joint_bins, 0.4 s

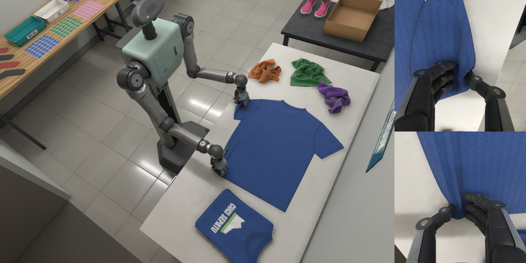R joints 18 0 4 80 -5 -99 2, 571 -256 819, 0 1 -100, 100 -2 0, 15, tips 0 -17 145, 23 16 146, 0 16 146, -23 17 146. L joints -1 -3 6 104 -13 -103 6, 453 241 819, 0 0 -100, -100 1 0, 18, tips 0 18 145, 23 -18 146, 0 -18 146, -23 -18 146. Torso joints 833. Base. Camera 971 -744 2266, -39 38 -84, 83 54 -14

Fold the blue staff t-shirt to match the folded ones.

130 128 128 125 128 129 128 3 128 132 128 128 123 128 128 124 128 128 123 128 130 128 128 126 128 128 128 11 128 125 128 128 132 128 128 132 128 128 131 128 128 128 128 128
